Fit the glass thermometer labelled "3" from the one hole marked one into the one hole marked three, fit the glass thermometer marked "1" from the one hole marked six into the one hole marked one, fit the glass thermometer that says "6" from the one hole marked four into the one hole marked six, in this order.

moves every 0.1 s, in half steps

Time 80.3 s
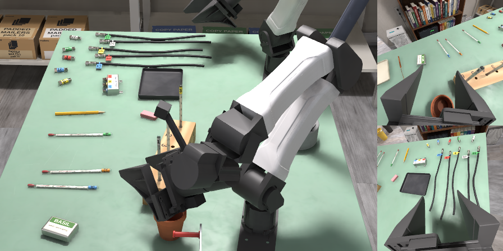C535 R502683645428564472473512596075 L477683478426557536559528576075

L500500500500500500497
L506494496494508504500
L519482491481522509497
L529472488471536514500
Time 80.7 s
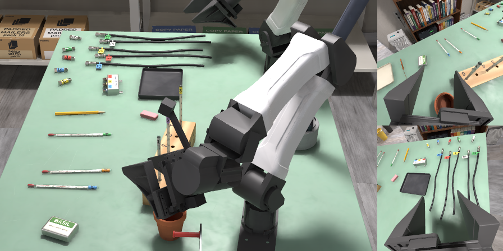C535 R502683645428564472473512596075 L479681477427558537564536568069

L535468489465544515497
L539468491461548517500
L539468495459548517497
L538472499459548517500
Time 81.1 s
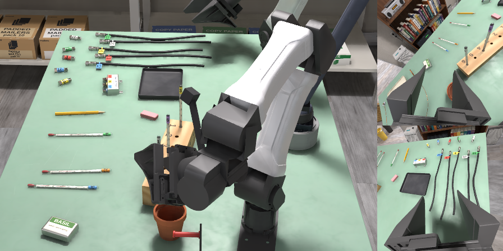C535 R502683645428564472473512596075 L485675475433560544574557536063

L536478505461548517496
L535482513459548517500
L533484519459550517497
L532490525459548517500
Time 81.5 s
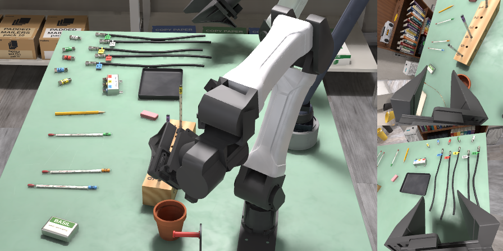C535 R502683645428564472473512596075 L491671478441565547572569496056

L530492531459548517497
L529496540459548517500
L528500550459550517497
L527506560458548519500
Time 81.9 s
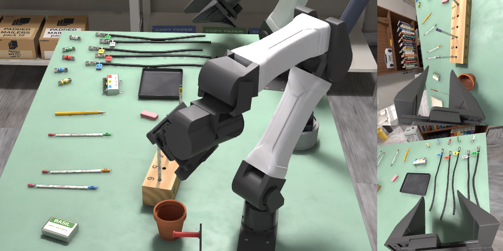C535 R502683645428564472473512596075 L497671486448572547557570457050

L525508566458548519496
L524510570458548519500
L522510574461548517497
L520510574462546519500
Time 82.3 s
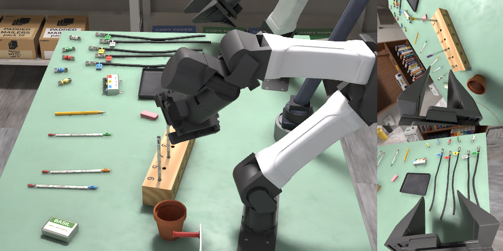C535 R502683645428564472473512596075 L501673499455578543530558425043

L518508574462546521497
L518508572460544521500
L518506572460544521497
L516508572460544519500
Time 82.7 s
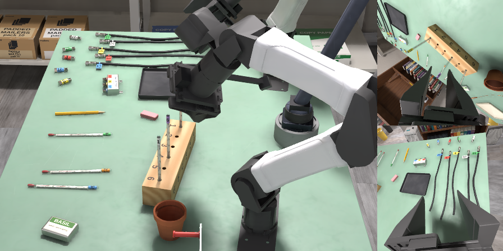C535 R502683645428564472473512596075 L505675512457583536498538408037

L518508576460546519497
L518510576462544519500
L520510576462544519500
L519510568467540515500
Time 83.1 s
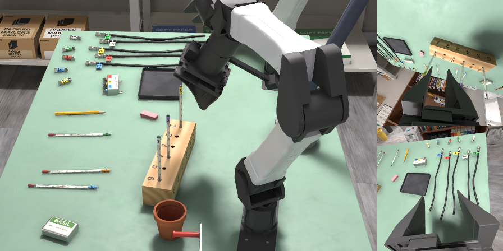C535 R502683645428564472473512596075 L509677526456586527466512407034

L516508555473534512500
L511506533481522509500
L505502516490510505497
L502500504496502502497
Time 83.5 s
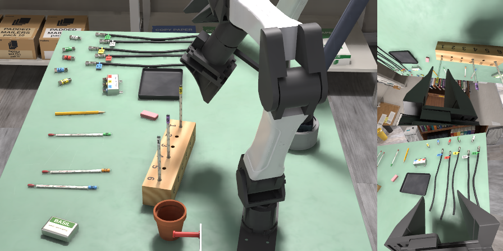C535 R502683645428564472473512596075 L511678532456587524454501411031

hold
L498500498
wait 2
L482510505498502502500
L463522511496504504500
